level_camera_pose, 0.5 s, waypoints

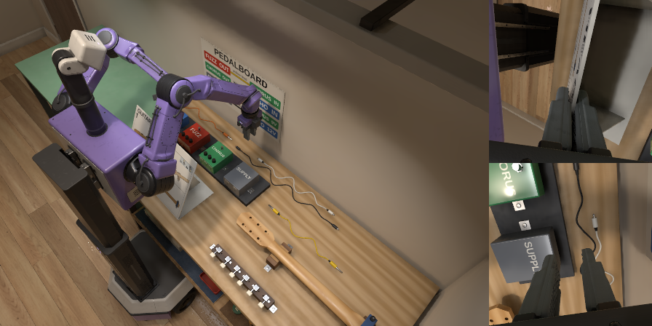R 15 1146 1008, 0 100 0, 71 0 70, 26. L -330 1111 969, -37 87 -33, 65 49 58, 7. Base. Camera 2214, 0 80 60, 100 1 0
R504787502500600500571500570026 L417778492463587467565549558007 B500500500

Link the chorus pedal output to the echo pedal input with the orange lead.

R504786502500600500571500570026 L406778482463587467565550558000
